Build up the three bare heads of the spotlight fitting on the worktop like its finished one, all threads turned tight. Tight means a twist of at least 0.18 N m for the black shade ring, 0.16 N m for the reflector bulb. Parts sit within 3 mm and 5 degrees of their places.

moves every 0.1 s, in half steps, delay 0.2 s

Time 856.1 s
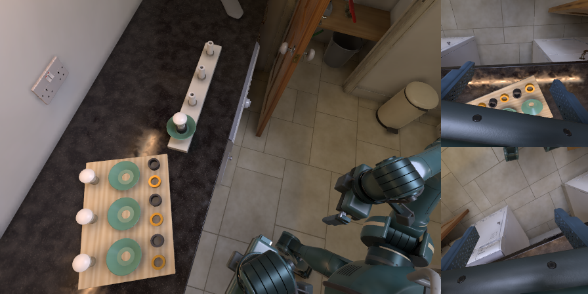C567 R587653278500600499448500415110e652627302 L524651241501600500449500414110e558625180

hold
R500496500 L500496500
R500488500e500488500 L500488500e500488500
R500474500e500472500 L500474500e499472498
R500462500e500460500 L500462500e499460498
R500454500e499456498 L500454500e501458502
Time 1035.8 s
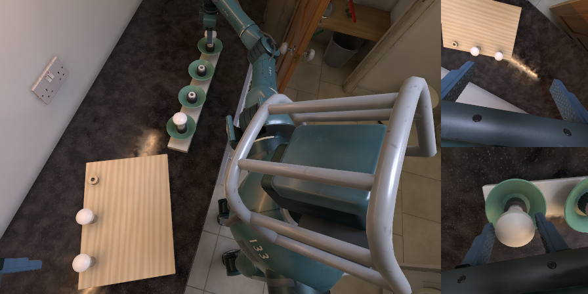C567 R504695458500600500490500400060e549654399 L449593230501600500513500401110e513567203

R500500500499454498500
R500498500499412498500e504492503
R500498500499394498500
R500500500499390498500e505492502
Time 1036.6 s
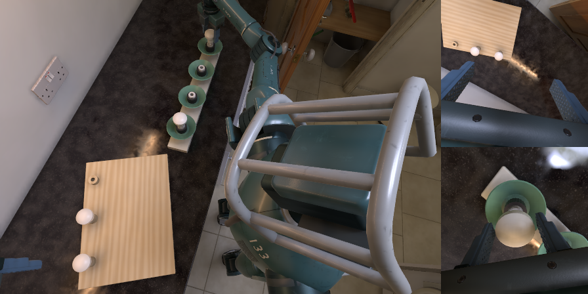C567 R504695458500600500574500432060e550651399 L449593230501600500513500401110e512567203

R500500500499388498500
R500500500499388498500
R500500500498390496500e503490501
R500500500499390498500
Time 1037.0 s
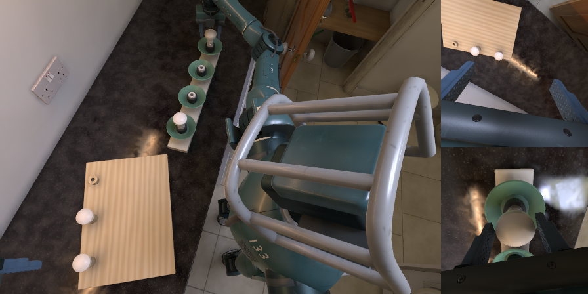C567 R504695458500600500600500498060e551649400 L449593230501600500513500401110e512567203

R500500500497390499500e501494502
R500498500496390497500
R500498500498390496500e500496500
R500500500499390498500
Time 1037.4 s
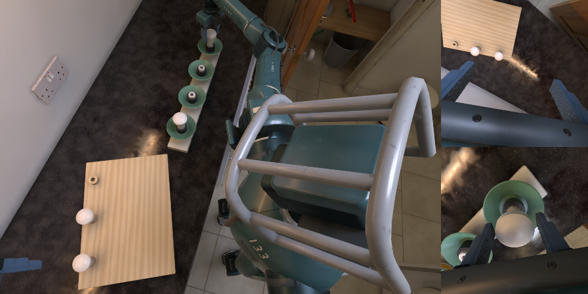C567 R504695458500600500562500578060e552647400 L449593230501600500513500401110e512567204

R500500500497390499500e501494502
R500500500499390498500
R498500501499390498500e502498499
R500500500498390496500
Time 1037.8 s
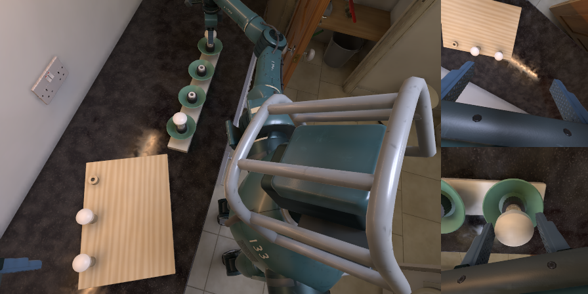C567 R504695458500600500487500599060e552646400 L449593230501600500513500401110e512567203

R500500500496390497500
R500500500497392499500e502498499
R500498500499408498500
R500500500499426498486
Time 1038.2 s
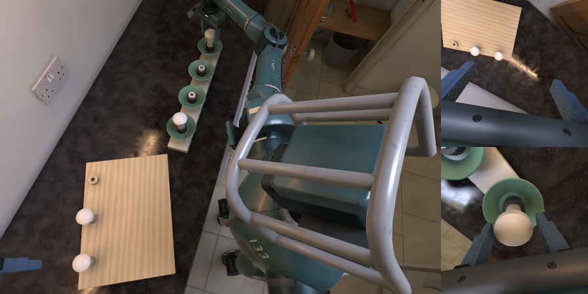C567 R504695458500600500419500559060e552644400 L449593230501600500513500401110e512567203

R500500500499458498500
R500500500500486500500
hold
R498500501500508500500
